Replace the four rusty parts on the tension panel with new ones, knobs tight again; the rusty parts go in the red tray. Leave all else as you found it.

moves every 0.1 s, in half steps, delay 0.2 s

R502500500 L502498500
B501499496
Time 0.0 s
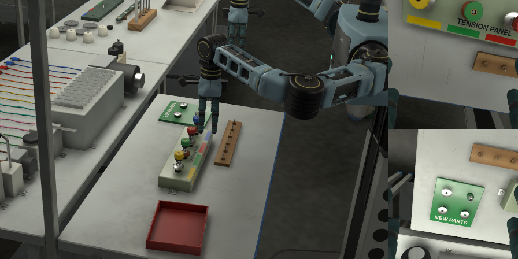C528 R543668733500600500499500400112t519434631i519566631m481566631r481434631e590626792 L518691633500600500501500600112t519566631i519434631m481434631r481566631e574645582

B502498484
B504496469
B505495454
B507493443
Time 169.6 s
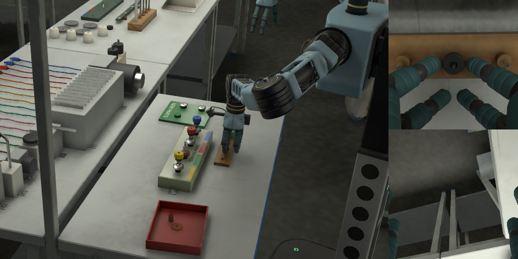C528 R573668786500600500452500412112t519434631i519566631m481566631r481434631e642626816 L541730664500600500523500597027t518521631i519479631m481486630r481515630e558652593

L437430450m500496501r500503501
L411430433
L393430418
L388432414r500501500
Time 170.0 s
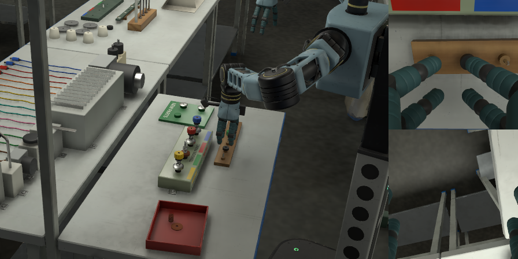C528 R573668786500600500452500412112t519434631i519566631m481566631r481434631e642626816 L532719657500600500523500597022t518519631i519481631m481482630r481518631e561643589

L399442420e512486491
L412456431
L434480447
L453504465
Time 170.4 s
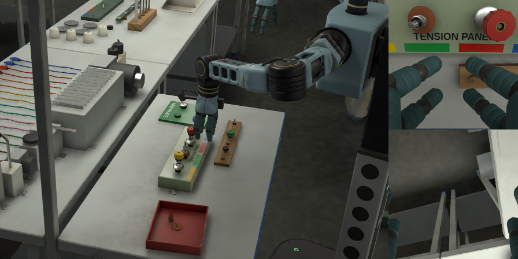C528 R573668786500600500452500412112t519434631i519566631m481566631r481434631e642626816 L514709644500600500523499597022t518519631i519481631m481481631r481519631e564638588

L473534480
L488556492
L499562497
L503558499
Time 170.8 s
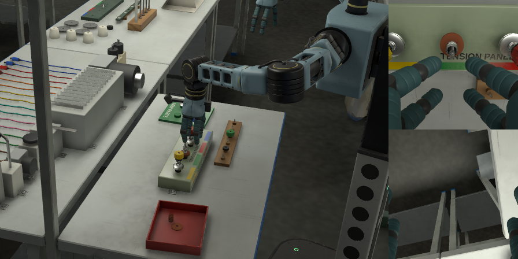C528 R573668786500600500452500412112t519434631i519566631m481566631r481434631e642626817 L508712639500600500523500597022t518519631i519481631m481481631r481519631e563640589

L504538499
hold
hold
hold
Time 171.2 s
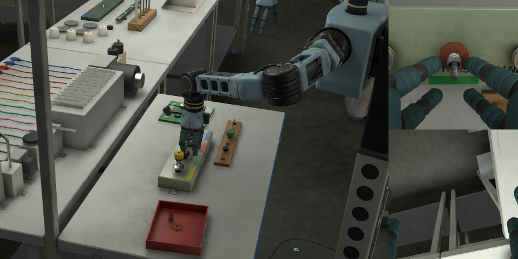C528 R573668786500600500452500412112t519434631i519566631m481566631r481434631e642626817 L508720639500600500523500597022t518519631i519481631m481481631r481519631e562642589

hold
L502498501t500496500i500505500m500504500r500496500
hold
Lt500496500r500496500
Lt500496500i500505500m500504500r500496500
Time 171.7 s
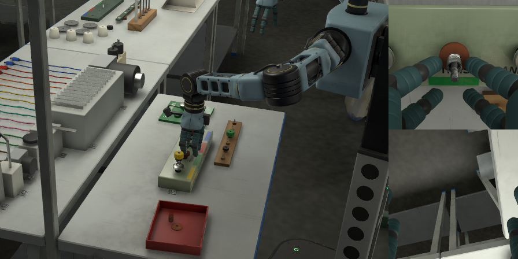C528 R573668786500600500452500412112t519434631i519566631m481566631r481434631e642626816 L508720639500600500523500597016t518516631i519484631m481483631r481516631e562642589

Lt500496500i500505500m500504500r500496500
Lt500501500i500499500r500496500
Lt500501500i500499500m500504501r500496501
Lm500504500r500496500
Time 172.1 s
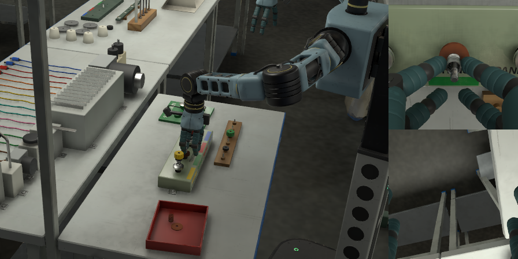C528 R573668786500600500452500412112t519434631i519566631m481566631r481434631e642626816 L508720639500600500523500597012t518514631i519486632m481488631r481512631e562642589

Lm500504500r500495500
Lm500505500r500494500
Lm500505500
Lt500499499i500503499m500501499r500499499
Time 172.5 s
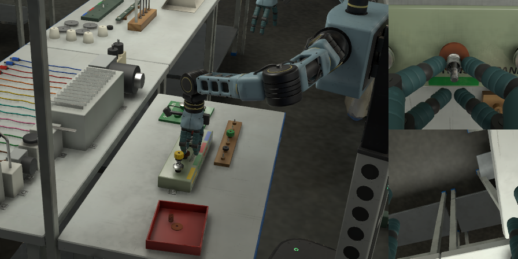C528 R573668786500600500452500412112t519434631i519566631m481566631r481434631e642626816 L508720639500600500523500597014t518515631i519485631m481492631r481507631e562642589

Lt500495498i500508497m500506497r500494497
Lt500492498i500512496m500510495r500490495
Lt500493498
Lm500509496
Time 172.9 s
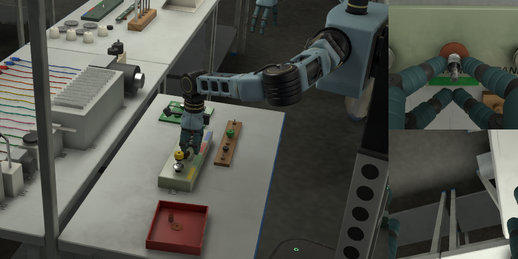C528 R573668786500600500452500412112t519434631i519566631m481566631r481434631e642626816 L508720639500600500523500597010t518513630i519488631m481493631r481506631e562642589

hold
hold
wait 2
L502484501
L502470501
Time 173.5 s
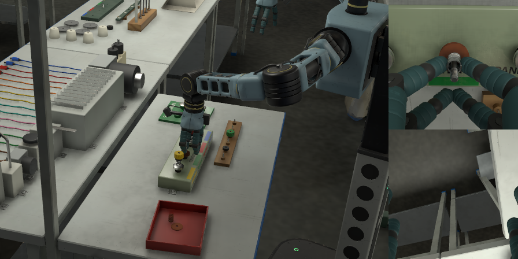C528 R573668786500600500452500412112t519434631i519566631m481566631r481434631e642626816 L508720639500600500523500597009t518513631i519488631m481494630r481505631e562642589

L502456501
L502448501
L504444501
L506446502
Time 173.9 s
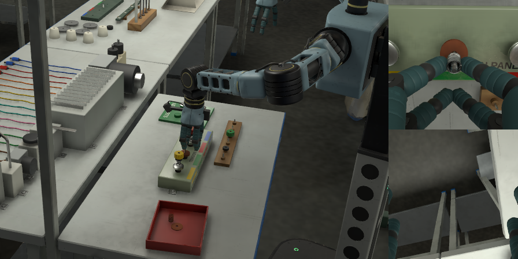C528 R573668786500600500452500412112t519434631i519566631m481566631r481434631e642626816 L508714639500600500523500597009t518513631i519488631m481494630r481505631e563640589

L511452504
L525462509
L549484517
L573506528
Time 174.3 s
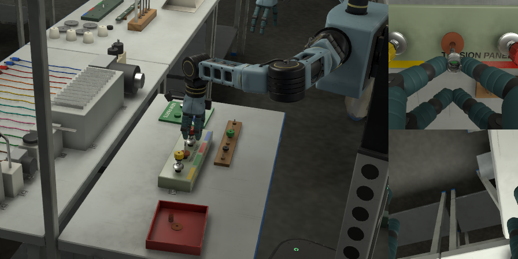C528 R573668786500600500452500412112t519434631i519566631m481566631r481434631e642626816 L509706640500600500522500597009t518513631i519488631m481494630r481505631e564638588

L601532539
L618546545
L618552545
L607550539
